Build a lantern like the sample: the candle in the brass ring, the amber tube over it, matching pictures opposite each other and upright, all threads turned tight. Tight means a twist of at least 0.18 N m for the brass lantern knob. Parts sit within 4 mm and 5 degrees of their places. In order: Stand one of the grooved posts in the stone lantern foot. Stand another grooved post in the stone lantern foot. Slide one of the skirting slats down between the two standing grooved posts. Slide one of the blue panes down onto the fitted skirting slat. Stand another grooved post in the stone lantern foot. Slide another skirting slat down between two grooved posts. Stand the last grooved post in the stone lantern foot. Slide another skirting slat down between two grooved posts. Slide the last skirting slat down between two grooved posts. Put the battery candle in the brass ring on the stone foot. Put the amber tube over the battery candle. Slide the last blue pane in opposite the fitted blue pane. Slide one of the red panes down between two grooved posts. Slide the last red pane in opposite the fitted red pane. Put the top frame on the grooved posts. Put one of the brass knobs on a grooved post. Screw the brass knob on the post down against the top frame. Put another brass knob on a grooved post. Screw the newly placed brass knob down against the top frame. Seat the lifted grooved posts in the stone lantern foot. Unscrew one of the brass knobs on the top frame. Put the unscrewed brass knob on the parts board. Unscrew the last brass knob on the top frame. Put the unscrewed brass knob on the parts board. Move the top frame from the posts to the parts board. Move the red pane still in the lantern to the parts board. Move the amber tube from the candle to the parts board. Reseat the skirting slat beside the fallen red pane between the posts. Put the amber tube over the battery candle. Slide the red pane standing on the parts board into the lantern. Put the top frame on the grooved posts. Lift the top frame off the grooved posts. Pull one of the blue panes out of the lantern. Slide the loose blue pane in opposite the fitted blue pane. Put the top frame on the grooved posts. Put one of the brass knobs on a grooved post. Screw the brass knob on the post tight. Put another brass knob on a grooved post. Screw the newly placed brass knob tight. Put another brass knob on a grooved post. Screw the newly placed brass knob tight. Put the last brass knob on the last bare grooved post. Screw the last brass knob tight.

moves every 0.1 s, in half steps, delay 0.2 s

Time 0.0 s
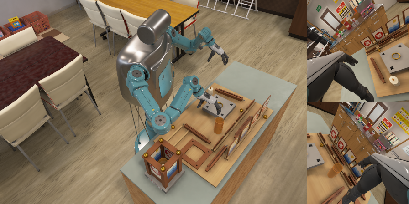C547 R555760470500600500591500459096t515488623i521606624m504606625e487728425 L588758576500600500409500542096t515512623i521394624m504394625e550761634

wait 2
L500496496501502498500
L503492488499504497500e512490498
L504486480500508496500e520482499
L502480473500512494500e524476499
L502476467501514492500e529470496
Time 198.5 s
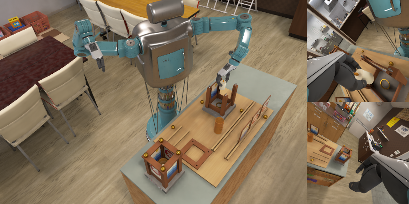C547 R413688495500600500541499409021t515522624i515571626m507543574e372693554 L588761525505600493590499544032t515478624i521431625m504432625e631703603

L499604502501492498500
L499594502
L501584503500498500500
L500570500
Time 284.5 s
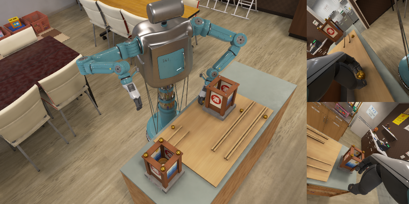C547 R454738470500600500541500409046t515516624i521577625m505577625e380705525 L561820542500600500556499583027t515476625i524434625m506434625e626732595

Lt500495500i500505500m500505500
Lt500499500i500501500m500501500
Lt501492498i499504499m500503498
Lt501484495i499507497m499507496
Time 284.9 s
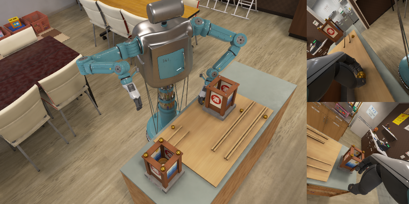C547 R454738470500600500541500409046t515516624i521577625m505577625e380705525 L561820542500600500556500583020t515473625i524438626m507438626e625732595

Lt502479494i499509497m499509496
Lt502481494
Lt502480494i498510497m500510496
hold
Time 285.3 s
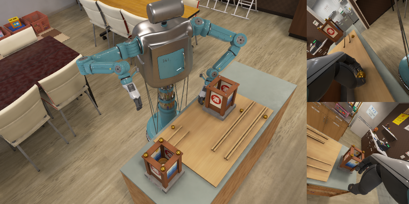C547 R454738470500600500541500409046t515516624i521577625m505577625e380705525 L561820542500600500556500583018t515471624i524438625m506438625e625732595

hold
L500484500
L500466500
L500458500
L500462500e507472498
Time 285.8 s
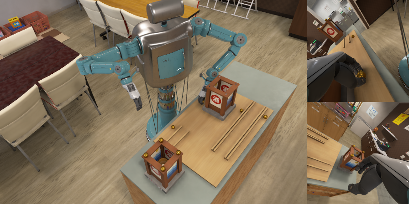C547 R454738470500600500541500409046t515516624i521577625m505577625e380705525 L561819542500600500556500583018t515471624i524438625m507439625e626731595

L500476500
L498490499
hold
hold
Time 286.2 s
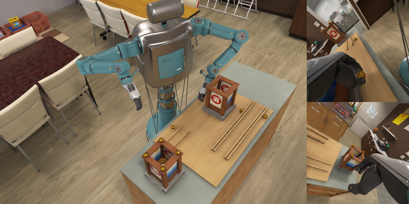C547 R454738470500600500541500409046t515516624i521577625m505577625e380704525 L561812542500600500556500583018t515471624i524438625m507439625e627726595

hold
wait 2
L496468509500506500500
L491432518499514502500
L488408519501520503500t501481494i498511496m499508497
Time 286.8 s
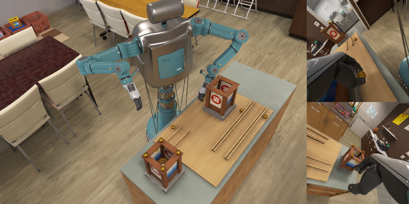C547 R454738470500600500541500409046t515516624i521577625m505577625e380704525 L561812542500600500556500583017t515470624i524438625m507440625e627726595

L490400515501524503500e512432518
L495394502501526503500e509440525
L499394491501526503500e504440517
L508398475502526501500e500432500
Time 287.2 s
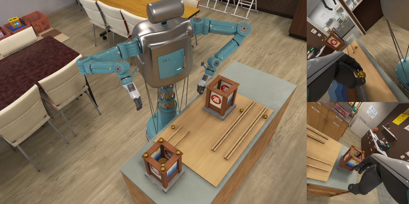C547 R454738470500600500541500409046t515516624i521577625m505577625e380705525 L559794545499600500566501575017t515471624i523438625m506440625e630713598

R500502500 L515404461502524501500
L522410444503524503500
L526420435503524503500
L524428432501522503500
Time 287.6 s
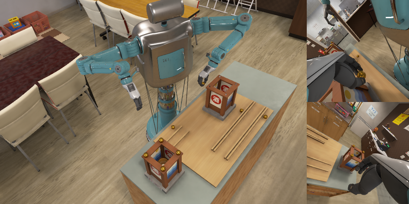C547 R454738470500600500541500409046t515516624i521577625m505577625e380704525 L561772541498600501579501561017t515471624i523438625m506440625e631700600

L523442436501520503500
L518482455501514503500
L510518476499508502500
L504522491
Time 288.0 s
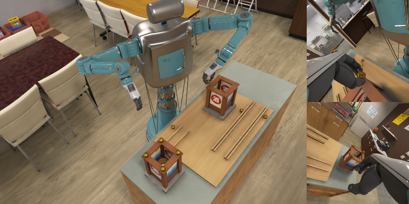C547 R454738470500600500541500409046t515516624i521577625m505577625e380704525 L566757527497600503588502548017t515471624i523438625m506440625e628695593

hold
L500502500
hold
hold
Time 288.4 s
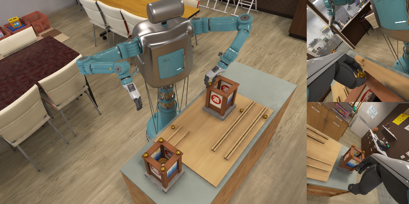C547 R455738470500600500541500409046t515516624i521577625m505577625e380704525 L567760523496600503590502544017t515471624i523438625m506440625e628697590

hold
hold
L497498503493500491500
L494500504488502482500e496472500
L495502502491502486500
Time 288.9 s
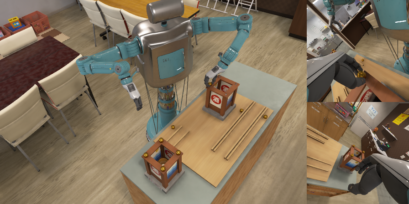C547 R454738470500600500541500409046t515516624i521577625m505577625e380704525 L567760524496600502590502544017t515471624i523438625m506440625e628697590

L498504499
L500504500
L502502501
hold
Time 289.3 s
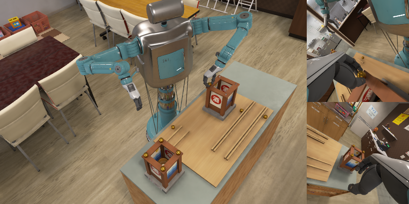C547 R454738470500600500541500409046t515516624i521577625m505577625e380705525 L567760524505600496590497544017t515471624i523438625m506440625e627694590

hold
L500500500
hold
Lt500481494
hold
